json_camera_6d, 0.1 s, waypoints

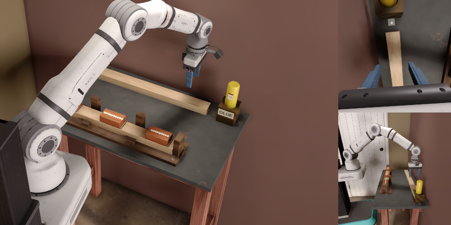R 85 -124 1834, -7 74 67, -41 59 -70, 63. Camera 1259, 7 -74 -67
{"arm": {"position": [0.085, -0.124, 1.834], "rotation": [0.911, 0.321, -0.260, -0.407, 0.590, -0.698], "gripper": 0.063}}

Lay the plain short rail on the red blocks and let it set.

{"arm": {"position": [0.014, -0.131, 1.870], "rotation": [0.908, 0.322, -0.269, -0.415, 0.588, -0.694], "gripper": 0.063}}
